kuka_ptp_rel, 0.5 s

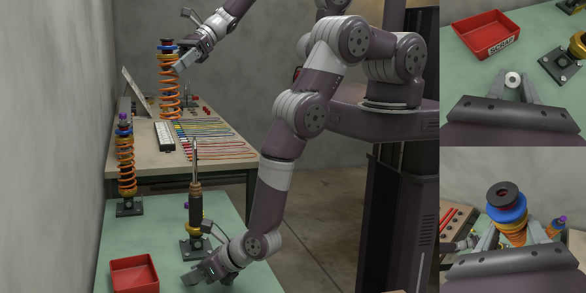R joints 8 -15 49 105 110 29 48, 508 -149 1180, 76 35 -55, 42 -91 0, 58. L joints 14 77 58 35 115 47 11, 503 148 721, 58 -54 -61, -68 -73 0, 33. Torso joints 796. Base. Camera 616 970 1274, -21 -94 -28, -98 21 0

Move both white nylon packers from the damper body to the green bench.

R: GRIP(47.6)
L: PTP_REL {A1 -0.10, A2 0.24, A3 -0.13, A4 -0.13, A5 0.05, A6 -0.01, A7 0.06}
L: GRIP(56.5)
